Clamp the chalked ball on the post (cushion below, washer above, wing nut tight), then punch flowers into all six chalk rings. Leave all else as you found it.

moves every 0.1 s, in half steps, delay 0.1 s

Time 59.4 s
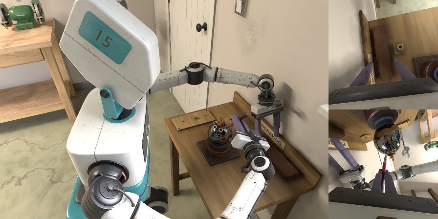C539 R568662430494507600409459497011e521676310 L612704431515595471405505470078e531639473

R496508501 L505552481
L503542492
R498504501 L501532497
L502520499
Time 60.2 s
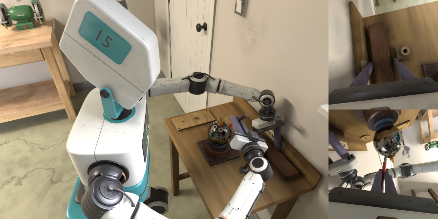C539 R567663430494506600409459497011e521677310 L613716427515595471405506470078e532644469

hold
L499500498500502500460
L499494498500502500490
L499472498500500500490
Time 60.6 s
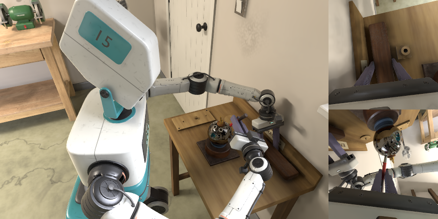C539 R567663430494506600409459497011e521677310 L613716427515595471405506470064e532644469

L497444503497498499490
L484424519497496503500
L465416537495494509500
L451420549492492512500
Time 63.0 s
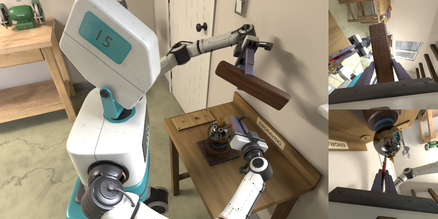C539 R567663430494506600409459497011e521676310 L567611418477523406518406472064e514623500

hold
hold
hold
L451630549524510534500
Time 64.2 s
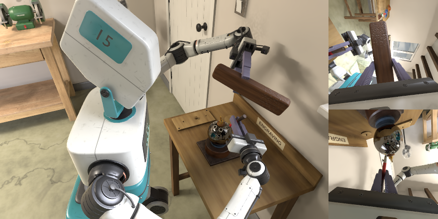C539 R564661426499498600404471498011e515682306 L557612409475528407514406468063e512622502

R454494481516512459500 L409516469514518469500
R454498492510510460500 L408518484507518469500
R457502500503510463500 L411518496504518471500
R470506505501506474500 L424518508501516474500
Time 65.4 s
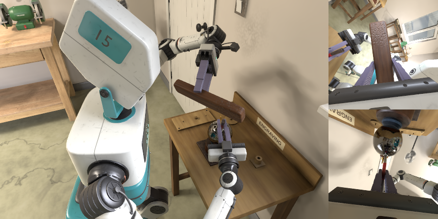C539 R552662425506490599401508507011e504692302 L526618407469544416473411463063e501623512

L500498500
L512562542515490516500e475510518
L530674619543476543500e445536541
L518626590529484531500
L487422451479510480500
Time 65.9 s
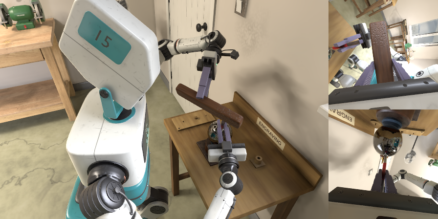C539 R553662425506490599401508507012e504692302 L529639421468551420493415448066e494629518

R496500500499502498500 L467344395468518457490
R491492495500506494500 L448404445477514464490
R483486500496512489500 L447484512488510475490
R478492509492520484500e516456453 L443510542493516477490
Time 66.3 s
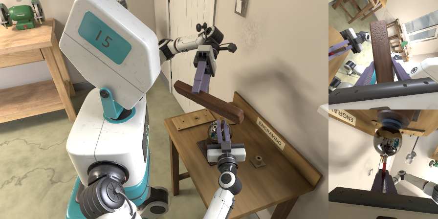C539 R551661424509490599401511510011e504690298 L522620409471545415468412465063e495626517

R472494511491520482500e529432448 L445512541494518479500
R475498508492514486500e521454470 L461510532496516484500
R482498509494510490500e504494499 L476506527496512491500
R486498514495510493500e487532522 L483506522497510493500
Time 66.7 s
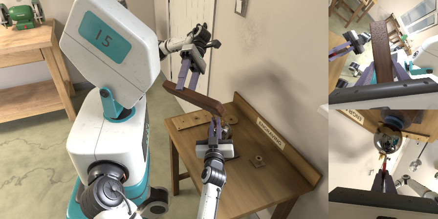C539 R546661427521495598405524521011e508682292 L512623418468546417452417472063e488629521

R490496513495510493500e473554536 L482506524497508493500
R493500509494512491500 L482504524495508493500
R495502509494512491500 L482504524494508491500
R489504517490516491500 L477510541494514490500
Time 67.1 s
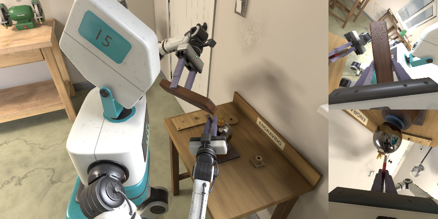C539 R544660429528498596409530528011e502693300 L508624423465546418446419478063e483630523

R486506529482522488500 L471516567490522485500
R494506528481524490500 L474516577488524485500
R501508519487516494500 L482512569489522489500
R504510509494508496500 L492508550493518492500
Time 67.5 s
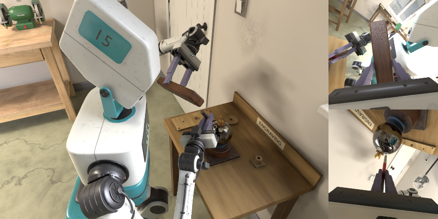C539 R542661434543506590416540537011e497702316 L503628437457544421436424493063e475634525

R506512504 L495504532494512496500
L498502516497506497500
R502504499 L500500506
hold
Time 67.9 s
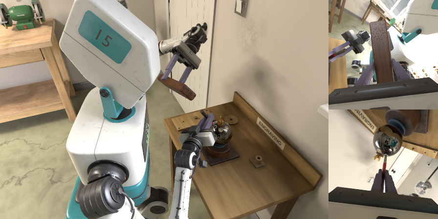C539 R542663435544506589417542538011e496703316 L502629443452543423433426500063e474634525

hold
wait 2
L501498497
hold
hold
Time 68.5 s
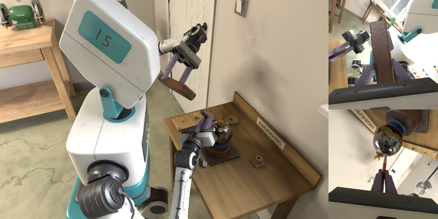C539 R542663435544506589417542538011e496703316 L502629443452543423433426500063e475634525

L512518504502496506500
L573618521518476536500
L611686536531462557500e516524496
Re500502504 L519536510504492511500
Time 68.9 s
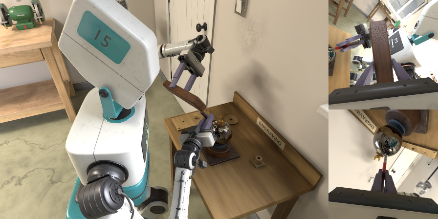C539 R543663435545507589417541539011e496703316 L514650447452539421453413485065e477638525

R500502504 L417358474477522453490
R494496507493502498500 L402366487473518453460
R490490513489502498500 L449468524475500480490
R491490525477506496500 L480520548464488497490
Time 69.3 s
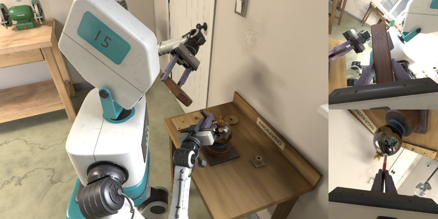C539 R542662436546510588418544537011e498703320 L500631446455537419432427504062e466636527

R492496535467510498500 L483530556454486503490e388508505
R500502543460512503500 L487528559446484506500e407506498
R511506545458512508500 L497524559443484509500e438502496
R518508540459510512500 L507516555448486514500
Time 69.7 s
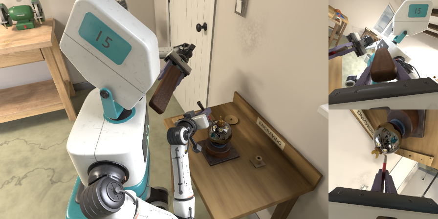C539 R542663445552535578420552530011e511692340 L498637459465499406434429525062e446637527

R519510533465510516500e541426576 L514510548453488516500
R518512519477508513500e531444541 L519504538460492518500
R513512506488504509500e519468510 L519498527468494517500
R508512499e509490494 L515496516479496512500
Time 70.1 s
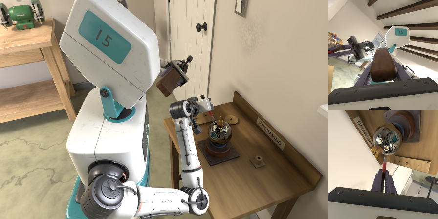C539 R546665450552554566417549525011e518680351 L502639468475466409441431542062e447637527

R505508496 L508494510488498509500
R503504497 L504496505495498504500
hold
hold
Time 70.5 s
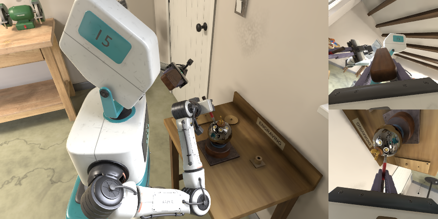C539 R546666450551554567416549524011e518680349 L503638470478461411443431544062e448637527

hold
L517486517501498513500
L538474537501496525500
L552468551504494533500
L562466553508492538500
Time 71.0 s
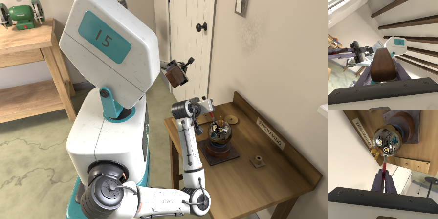C539 R546666450551554567416549524011e518680349 L508635475485460410451423542062e448637527

L571468550514490535500
L578472540521490531500
L583480526528490523500
L582488513532490515500
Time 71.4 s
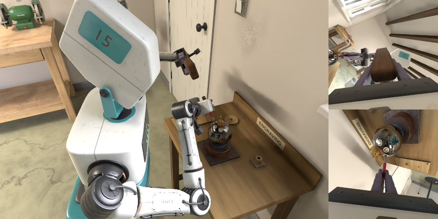C539 R546666450551554567416549525011e518680349 L524629485500473404470408526062e454637528

L581496503535492508500
L577500494537494501500
L572504487537494496500
L566508483538496494500
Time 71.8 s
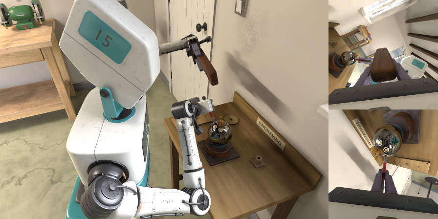C539 R546666450551554567416549525011e518680349 L541629486506502400474403496062e469638527

L564510482538498492500
L566510481538498492500e562478482
L566508481538496492500e555468481
L564508483538498492500e557468476
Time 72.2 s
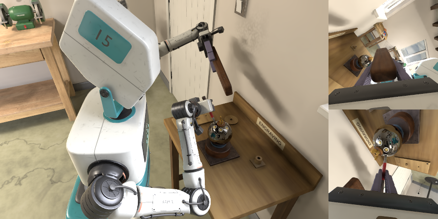C539 R546666450551554567416549525011e518680349 L556632482509533406470411466062e483633523

L563510486538498492500
L563510486538498492500
L563508484537498490500
L564508483538498492500
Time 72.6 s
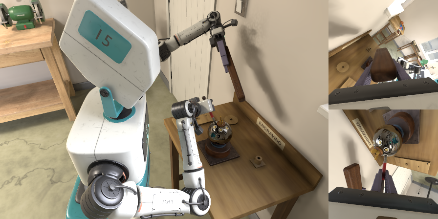C539 R546666450551554567416549525011e518680349 L570634479513559421466428440062e496625516

L564512483539500491500
L565514479539502489500
L565518475536506488500
L563522469536510488500
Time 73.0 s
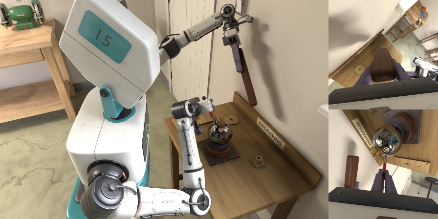C539 R546666450551554567416549525011e518680349 L584637474518580442461452421062e507618505

L561532457534516487500
L555538448529522486500
L548548441523528489500
L538552433519534488500
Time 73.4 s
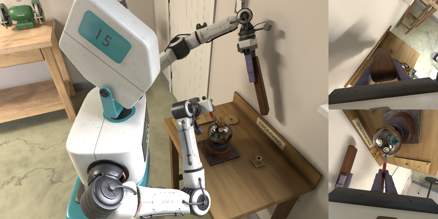C539 R546666450551554567416549525011e518680349 L597645464519590461447476419062e517615494

L531556430513538489500
L524556430509538490500
L522558429507538491500
L523558427508540493500
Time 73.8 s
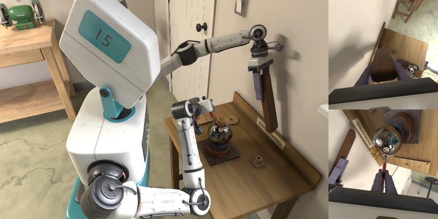C539 R546666450551554567416549525011e518680349 L603658449516593466424489436062e524620485

L524558429508540493500
L522556431507538491500
L517546444505530491500
L514532458504522494500
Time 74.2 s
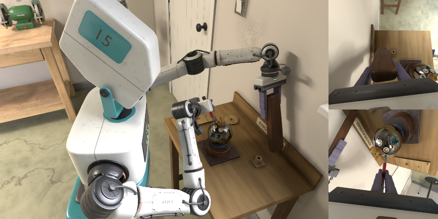C539 R546666450551554567416549525011e518680349 L608671433511594468408497461062e530625472

L508516477503512497500
hold
hold
hold
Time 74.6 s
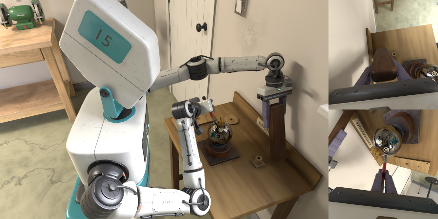C539 R546666450551554567416549524011e518680349 L610675429510595469405500468062e531626469

L499512503
L498528505
L496536512
L494534522
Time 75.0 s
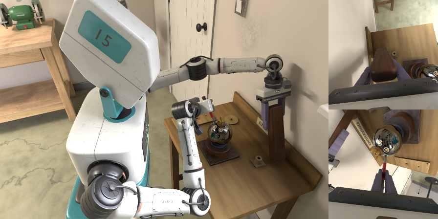C539 R546666450551554567416549524011e518680349 L609679430510595469405500468062e531628472

L488530535
L484532547
L483538550
L481542546e484510541
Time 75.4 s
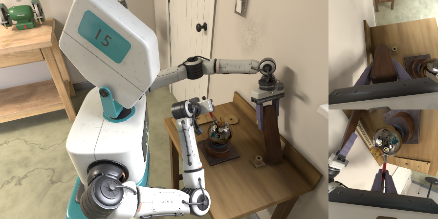C539 R546666450551554567416549524011e518680349 L607686439511594468405500467063e527632482

L484544543e485510534
L486544540e486518531
L487546537e488524528
L487548533
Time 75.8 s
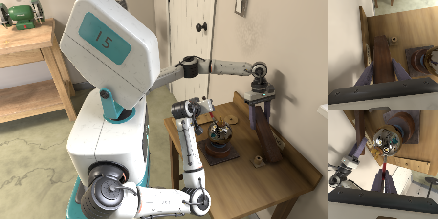C539 R546666450551554567416549524011e518680350 L603696448511594469405500468062e523636490

L489552528
L492554524
L495548519
L496540512
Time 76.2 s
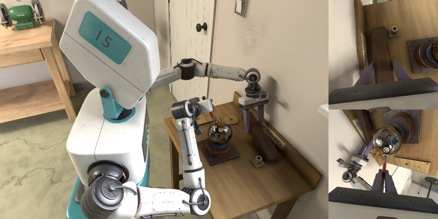C539 R546666450551554567416549524011e518680350 L601708454510594469405500468062e521642493

L498532507
L498526505
L500522504
L499522503503500501516
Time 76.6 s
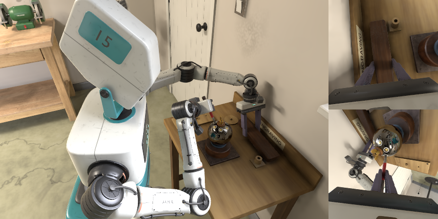C539 R546666450551554567416549524011e518680350 L601715455511594468405500468062e521645494

hold
L500502500
L500500500
hold
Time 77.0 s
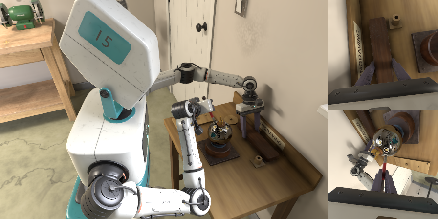C539 R546666450551554567416549524011e518680350 L601717456511595469405500468074e521645493

hold
L501500497
L507496480
L514490464
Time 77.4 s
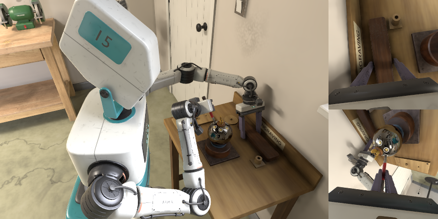C539 R546666450551554567416549524011e518680350 L601717455510595469405500468078e522645492

L517494457
L515500462
L508502477
hold
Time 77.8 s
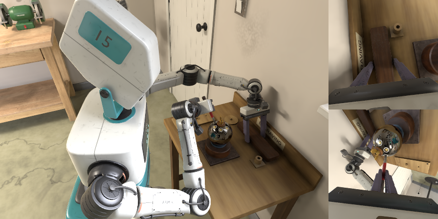C539 R546666450551554567416549525011e518680350 L604716446510595469405500468078e525645487

L502500499
hold
hold
L498506501
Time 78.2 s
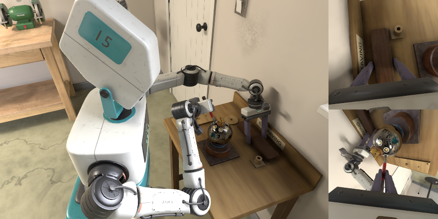C539 R546666450551554567416549524011e518680350 L604716446510595469405500468078e525645486

L497510503500500500460
L499508503500500500460
L500504500500500500460
L500502500500500500460
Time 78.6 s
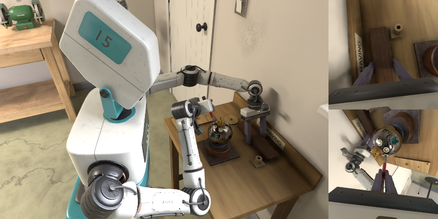C539 R546666450551554567416549524011e518680350 L604717447510595469405500468064e525645487

L500496500500500500490
L500472500500500500490
L496444501498500501490
L478420511491498506500
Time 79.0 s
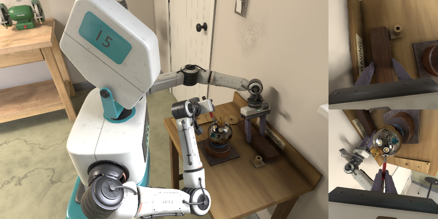C539 R546666450551554567416549524011e518680350 L603711447510595469405499468064e525643488

L457410523485498512500
L441412531481498516500
L431420533475498518500
L426424535474498521500
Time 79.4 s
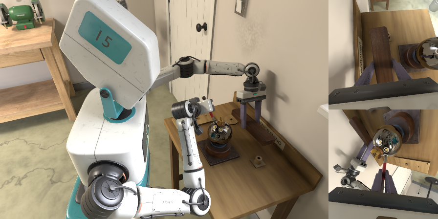C539 R546666450551554567416549524011e518680350 L592693453501590456407485467064e518638498

L424424536474500521500
L422422532469500521500
L421422529466500522500e457494538
L418424526459502522500e459502538
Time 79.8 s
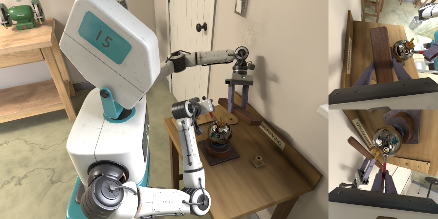C539 R546666450551554567416549524011e518680350 L575677460488577438411464472064e509636508

L416424522453502523500e454512537
L417426518450502522500e450516537
L415430514448502520500e444522537
L414432512446502521500e441522536
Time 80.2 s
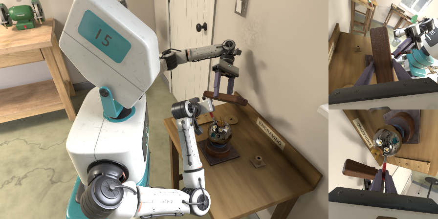C539 R546666450551554567417549525011e518680349 L556661464477547415418443491064e498640516

L414432510446502521500
L409436510448502520500
L403440510450504520500
L399444511452504519500
